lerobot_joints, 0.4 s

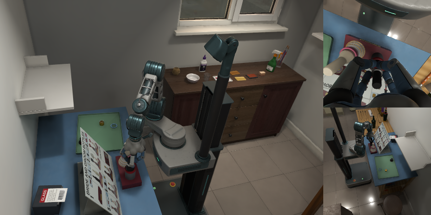R joints 61 -117 7 122 1 52 -11, 317 113 148, 1 0 -100, 40 92 0, 28, tips 0 -13 157, 8 0 156, 0 34 157, -35 0 157. Torso joints 590. Base. Camera 542 1027 1211, -28 -75 -60, -95 29 8
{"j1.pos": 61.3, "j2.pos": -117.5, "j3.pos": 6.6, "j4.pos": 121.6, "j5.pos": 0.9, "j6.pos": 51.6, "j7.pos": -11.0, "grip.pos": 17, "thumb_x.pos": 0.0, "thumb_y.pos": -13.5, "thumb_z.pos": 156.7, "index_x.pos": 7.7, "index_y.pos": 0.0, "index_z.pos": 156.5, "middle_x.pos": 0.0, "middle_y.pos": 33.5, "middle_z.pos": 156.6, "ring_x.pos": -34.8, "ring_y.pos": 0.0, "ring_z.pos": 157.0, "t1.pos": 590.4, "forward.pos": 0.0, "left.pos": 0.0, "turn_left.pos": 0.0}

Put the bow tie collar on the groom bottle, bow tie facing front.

{"j1.pos": 61.3, "j2.pos": -117.4, "j3.pos": 6.7, "j4.pos": 121.6, "j5.pos": 0.8, "j6.pos": 51.6, "j7.pos": -11.0, "grip.pos": 19, "thumb_x.pos": 0.0, "thumb_y.pos": -15.6, "thumb_z.pos": 156.2, "index_x.pos": 9.8, "index_y.pos": 0.0, "index_z.pos": 156.2, "middle_x.pos": 0.0, "middle_y.pos": 35.6, "middle_z.pos": 156.4, "ring_x.pos": -36.8, "ring_y.pos": 0.0, "ring_z.pos": 156.8, "t1.pos": 590.3, "forward.pos": 0.0, "left.pos": 0.0, "turn_left.pos": 0.0}
